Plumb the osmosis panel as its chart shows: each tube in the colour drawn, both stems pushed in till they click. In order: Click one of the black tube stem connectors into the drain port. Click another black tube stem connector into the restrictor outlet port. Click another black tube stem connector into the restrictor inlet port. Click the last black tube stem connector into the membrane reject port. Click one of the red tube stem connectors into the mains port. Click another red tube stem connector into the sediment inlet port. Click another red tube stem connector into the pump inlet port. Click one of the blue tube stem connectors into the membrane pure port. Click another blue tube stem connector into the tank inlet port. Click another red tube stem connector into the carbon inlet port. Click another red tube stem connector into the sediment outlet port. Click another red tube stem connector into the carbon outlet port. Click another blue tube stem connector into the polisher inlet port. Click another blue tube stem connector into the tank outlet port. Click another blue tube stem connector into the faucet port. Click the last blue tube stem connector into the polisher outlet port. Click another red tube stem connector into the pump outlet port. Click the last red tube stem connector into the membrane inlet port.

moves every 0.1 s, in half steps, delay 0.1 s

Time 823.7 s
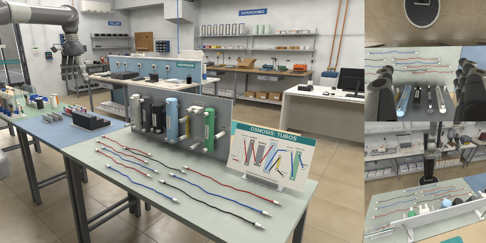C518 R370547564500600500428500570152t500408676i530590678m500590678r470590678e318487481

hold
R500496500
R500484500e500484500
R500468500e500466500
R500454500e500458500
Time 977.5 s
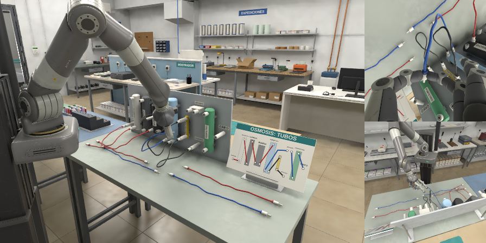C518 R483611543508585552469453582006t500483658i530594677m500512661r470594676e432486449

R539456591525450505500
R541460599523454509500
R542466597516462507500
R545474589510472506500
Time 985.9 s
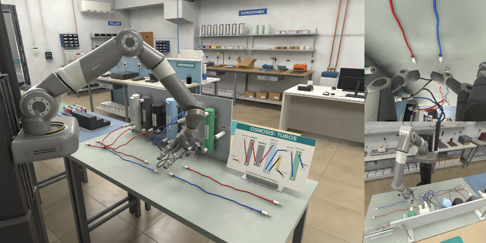C518 R502646541479593529420500440023t500476658i530625657m500522660r470624657e450509506

R517566557496484500500
R510554529
R506534510
R503514502501500498500
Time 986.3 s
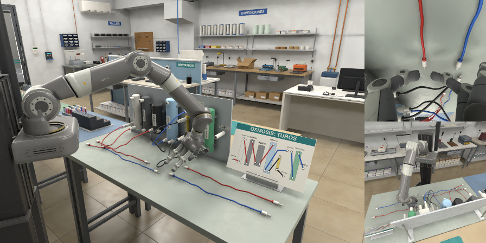C518 R506659554473594519429494430023t500476658i530625657m500522660r470624657e454528517

hold
hold
hold
hold
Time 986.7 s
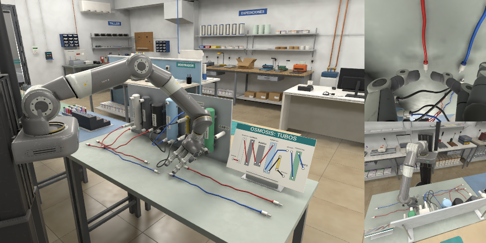C518 R506661554473594519429494430023t500476658i530625657m500522660r470624657e455530517

R497512498
R495526497501496498500
R496536495501494498500
R498534496500496500500
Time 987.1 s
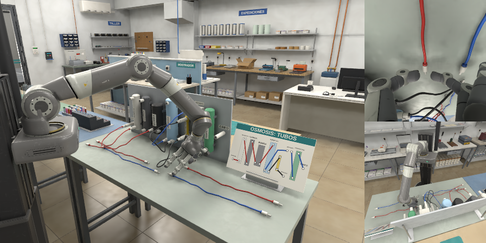C518 R506664554474594520430495429023t500476658i530625657m500522660r470624657e455531518

R498528499500498500500
R500516500
hold
hold
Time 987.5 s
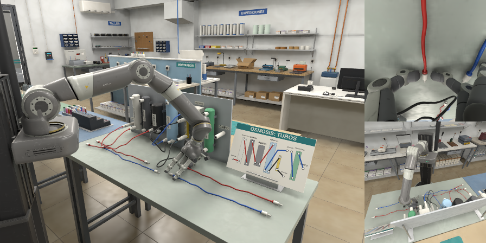C518 R505669553473594519431495428022t500477657i530625657m500522660r470624657e456535518

Rt500503501m500496500
Rt500504501m500495500
Rm500495500
Rt500503500m500495500
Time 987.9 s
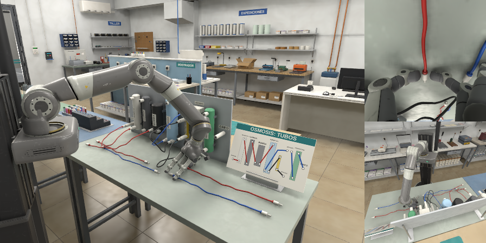C518 R506669553474595519431496428018t500478657i530625657m500519660r470624657e456535518

Rt500503500m500495500
Rt500503500m500495500
Rt500498501m500499500
Rt500503498i500497502m500492495r500497503
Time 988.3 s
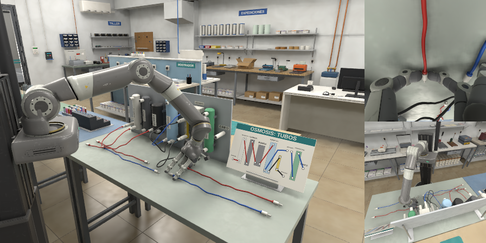C518 R506669553474595519431496428010t500481657i530625657m500515661r470624657e456535518

Rt500508495i500494505m500484490r500493506
Rt500512493i500493506m500479486r500493506
Ri500492506m500481488r500492506
Rt500513494m500480488r500492506
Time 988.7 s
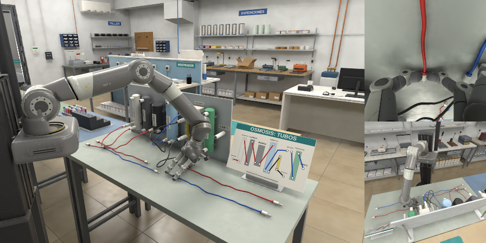C518 R505670553473595519431495428007t500482656i530623658m500512659r470619662e456536518

Ri500492506r500492506
Rr500492505
Ri500492506m500479487r500492505
Rr500492505
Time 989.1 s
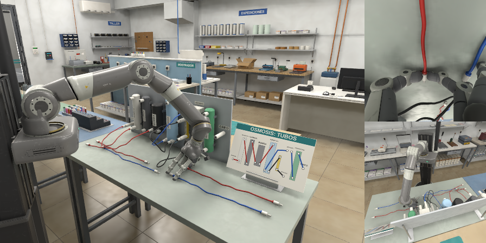C518 R505669553473595518431494428007t500483657i530621660m500513659r470610668e456536518

Rr500492505
hold
Ri500492506
hold
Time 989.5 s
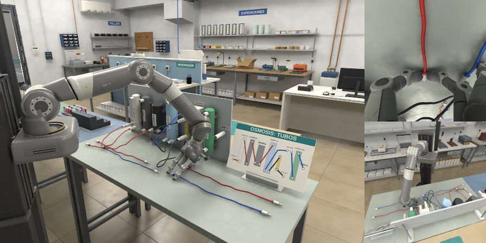C518 R505669553473594518431494428007t500483657i530619661m500513660r470605672e456536518

hold
hold
hold
hold
R499482502
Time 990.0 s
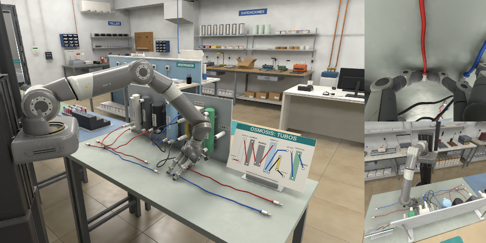C518 R505669553472594517431493428007t500483657i530618662m500513660r470604672e456536519

R495458501t500519489i500492506m500470479
R476428497504508498500t500521487i500492505m500467475e480418486
R456410495503516499500t500518489i500492505m500470479r500497501
R439408489503526499500t500515491i500492505m500475483r500496502
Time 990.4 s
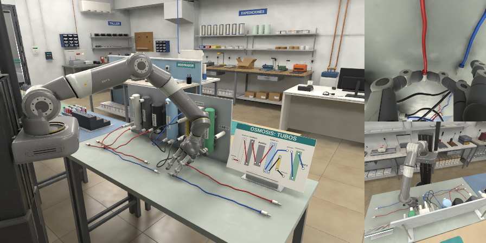C518 R503661553474594520429495429006t500483657i530611667m500513660r470600674e454526517

R424418487502536501500i500492505m500474483
R415428487500544500500t500517490i500492504m500471480r500497501
R409438485500550500500t500519488i500491504m500469477r500499500
R406448486501552503500t500521486i500493503m500466473
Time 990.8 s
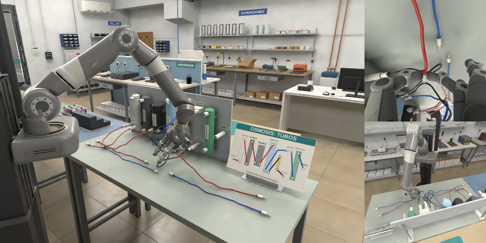C518 R487643550481594527413497451006t500483657i530601673m500513660r470596676e441500514

R407454484501552503500r500499500
R409460485502552501500
R406464486502552501500
R406466486501552503500
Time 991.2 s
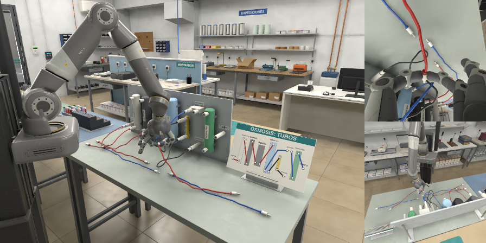C518 R467632548494594534401498489006t500483657i530594676m500512660r470594676e424482507

R404466489501552503500
R402470505501550503500
R406478521500548504500
R430492544501540505500
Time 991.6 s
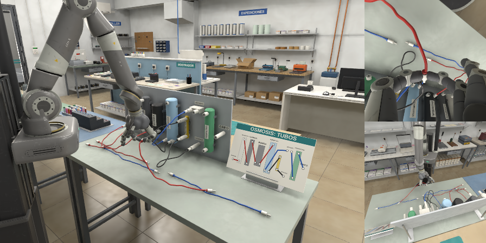C518 R446624546508594534405497530006t500483657i530594676m500512660r470594676e407470500

R453504563503532507500
R464512572502528508500
R463514582505526508500
R459512592507526509500e476518567
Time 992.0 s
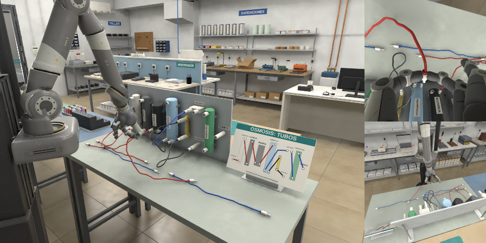C518 R434624558513594532417492555006t500483657i530594676m500512660r470594676e401469504

R457512604508526510500e483522564
R457514604508520510500e491524558
R459512601510512511500
R460512599512508512500
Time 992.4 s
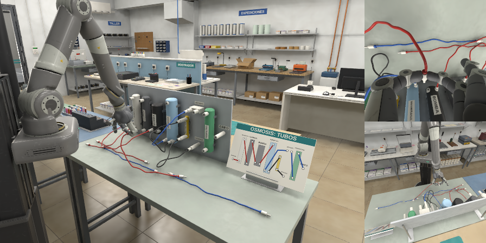C518 R425627580513593535429484568006t500483657i530594676m500512660r470594676e397473517

R459512601513504513500
R459512601513500513500
R461512600513498513500
R465518598513496513500
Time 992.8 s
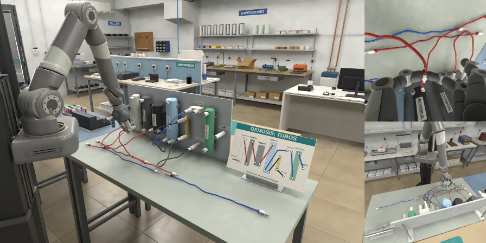C518 R415630602506591542434472570006t500483657i530594676m500512660r470594676e400480527

R482536589512494512500
R503556581510494511500
R528568570508490507500
R543570565505486503500
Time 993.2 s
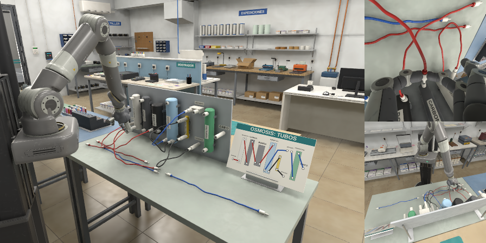C518 R410636620498588548435463566006t500483657i530594676m500512660r470594676e410493537

R551556563505490503500
R557536561503494502500
R549516550
R536504533
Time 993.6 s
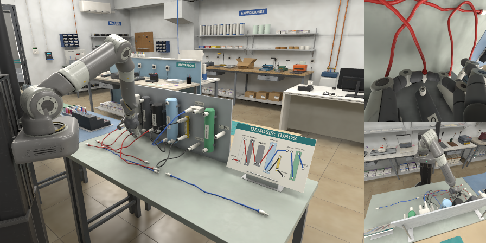C518 R418650635491587549431459560006t500483657i530594676m500512660r470594676e432515539

R518500517
hold
Rt500520488i500499501m500469477r500499501
Rt500517491i500494503m500473482r500494502
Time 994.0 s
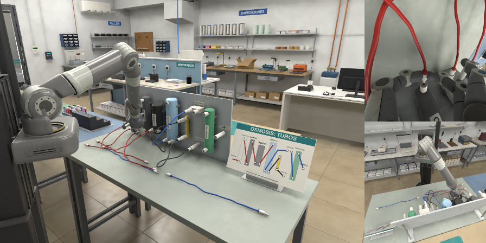C518 R424651642491586550431459559006t500483657i530594676m500512660r470594676e437521538

R501500498502500501500t500514493i500492503m500477486r500493503
R502500501t500511494i500496502m500481489r500496502
R506500506i500501499r500501500
R509500508498500503500i500504498r500504498
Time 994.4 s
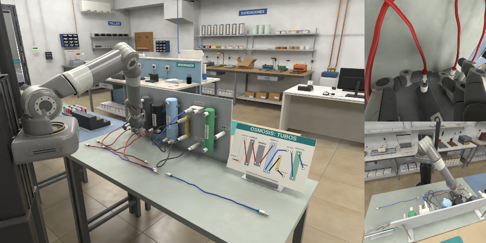C518 R424651642491586550431458559006t500483658i530588679m500513661r470589679e437521537

R509500508
R509498508i500504499r500503498
R507498509
R505500508
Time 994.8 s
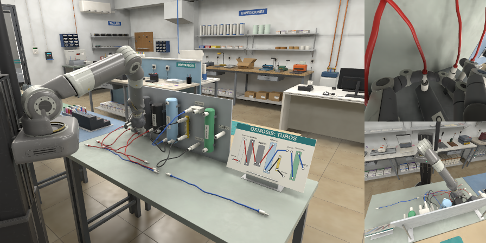C518 R426651643489586549432458559006t500483658i530592677m500513661r470592677e440525536

R506500506
R506500506
R508500507t500512493i500501499m500479487r500501500
R508500510t500514492m500476485
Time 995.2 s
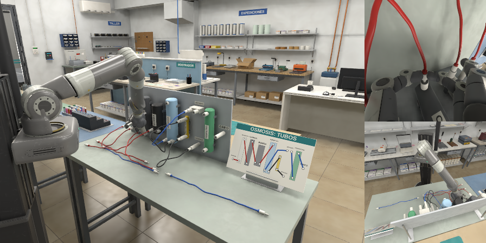C518 R427651645489586549431458559006t500483658i530594677m500513661r470593676e441527536

R510498511t500516491m500473482r500501500
R510498511t500518489m500470479
R507500509t500520487m500467475
Rt500522485m500465472
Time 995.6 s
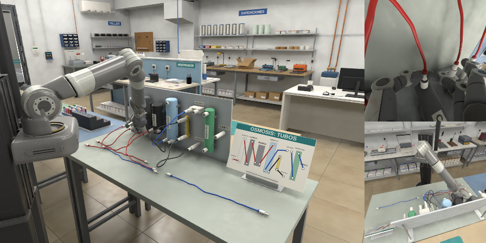C518 R428651646489586549431458559006t500483658i530595676m500513661r470595676e442528536

hold
hold
R505500503t500516490m500473482
R502500501t500505498m500491496
Rt500499500m500501500
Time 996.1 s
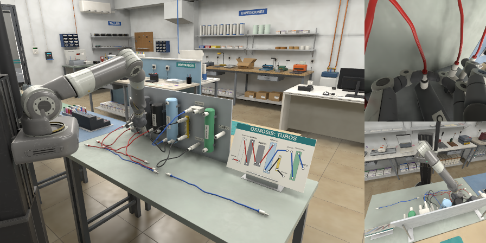C518 R428651646489586550432457559006t500483658i530595676m500513661r470595676e442528536

Rt500497500m500502500
Rt500496500m500503500
R500500500t500496500m500503500
R492498490
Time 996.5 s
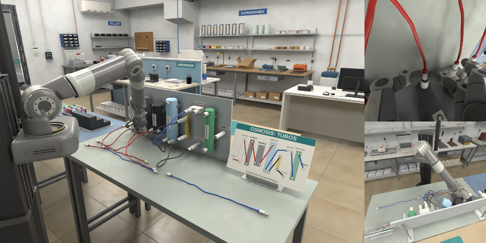C518 R428651646489586550432457559011t500481658i530595676m500515661r470595676e442528536

R483498481503500499500t500499500i500505497m500503500r500505497
R480498474504500498500i500516492m500502499r500516491
R482496475i500517491m500501499r500520488
Ri500519488m500500499r500518489
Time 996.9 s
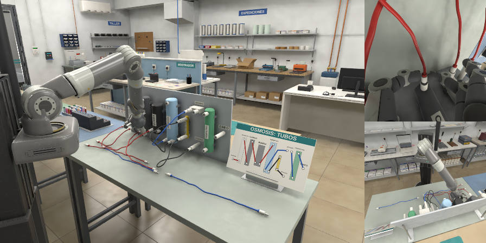C518 R425651643490585551431457558017t500479658i530601673m500518661r470600673e439523537

R496500495t500501500i500514489r500512492
Ri500511491r500509493
Ri500507494r500507494
Rt500504500m500496500r500505495
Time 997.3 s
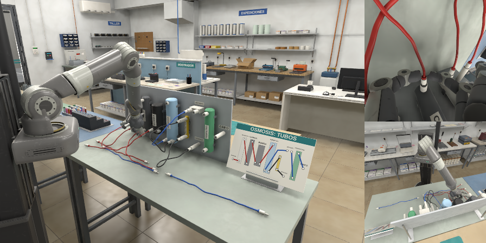C518 R424651641490585551431457558016t500479658i530621660m500518660r470619661e437521537

Rt500505500m500495500
Rm500495500r500502499
Rt500504500m500495500
Rt500503500m500495500
